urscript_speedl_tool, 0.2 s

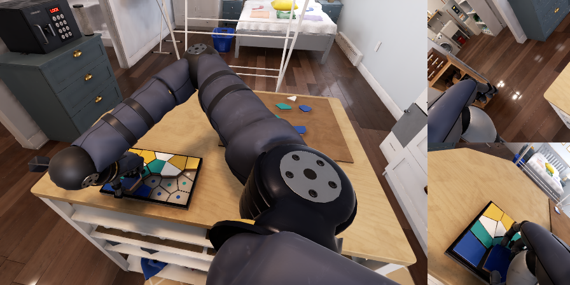R -232 459 316, 1 100 0, 11 0 99, 28, tips 16 18 107, 17 76 108, 6 45 63, -10 43 56, -22 42 51. L -486 265 196, -1 100 0, 88 0 -48, 96, tips 15 12 123, 21 -106 124, 4 -106 125, -13 -107 122, -28 -104 102. Base. Head -61 44. Camera 498, 0 70 72, 100 0 0

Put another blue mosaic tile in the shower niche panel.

speedl(in_tool([0.000, 0.001, 0.017, 0.00, 0.00, 0.00]), a=5) # right
rq_move(221) # right
set_thumb([0.000, 0.000, 0.000]) # right
set_index([0.000, 0.000, 0.000]) # right
set_middle([0.000, 0.000, 0.000]) # right
set_ring([0.000, 0.000, 0.000]) # right
set_little([0.000, 0.000, 0.000]) # right
speedl(in_tool([0.000, 0.000, 0.000, 0.00, 0.00, 0.00]), a=5) # left
rq_move(0) # left
set_thumb([0.000, 0.000, 0.000]) # left
set_index([0.000, 0.000, 0.000]) # left
set_middle([0.000, 0.000, 0.000]) # left
set_ring([0.000, 0.000, 0.000]) # left
set_little([0.000, 0.000, 0.000]) # left
set_base([0.000, 0.000, 0.00])
set_head([0.00, 0.00])
